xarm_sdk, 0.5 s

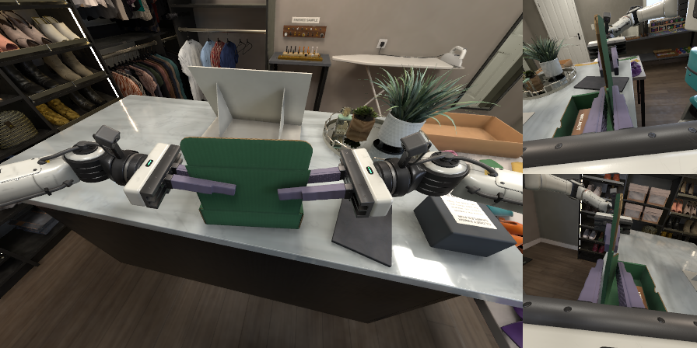R 388 -45 163, 6 98 -21, 100 -6 3, 24. L 395 64 160, -4 -98 -20, -100 5 -3, 10. Base. Head 0 45. Camera 152 0 433, 71 0 -70, 0 -100 0
right.set_servo_cartesian([387.8, -45.1, 163.2, 172.8, -77.8, 93.7])
right.set_gripper_position(162)
left.set_servo_cartesian([395.3, 63.5, 160.4, -171.8, -78.3, -101.0])
left.set_gripper_position(68)
base.move(0.0, 0.0, 0.0)
head.move(0.1, 44.6)

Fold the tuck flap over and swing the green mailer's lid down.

right.set_servo_cartesian([385.8, -115.1, 172.0, 175.4, -77.8, 90.6])
right.set_gripper_position(217)
left.set_servo_cartesian([395.3, 63.3, 160.5, -171.7, -78.2, -101.0])
left.set_gripper_position(0)
base.move(0.0, 0.1, 0.0)
